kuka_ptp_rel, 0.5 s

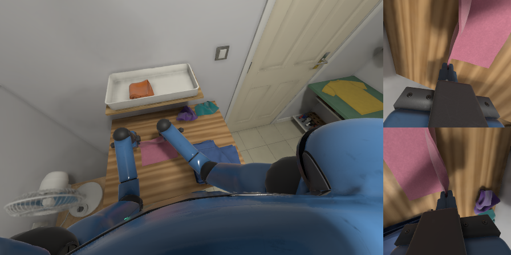R joints -31 19 85 -8 -89 -60, 550 26 875, 29 0 -96, 96 0 29, 5. L joints 2 9 99 1 -91 -92, 550 230 874, 29 0 -96, -96 -1 -29, 3. Torso joints 716. Base. Camera 99 -18 1629, 53 -14 -84, -26 -97 0

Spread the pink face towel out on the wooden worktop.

R: PTP_REL {A1 1.71, A2 4.02, A3 -10.46, A4 0.37, A5 6.62, A6 -0.75}
R: GRIP(2.8)
L: PTP_REL {A1 -0.05, A2 3.97, A3 -9.68, A4 -0.01, A5 5.71, A6 -0.01}
L: GRIP(0.4)
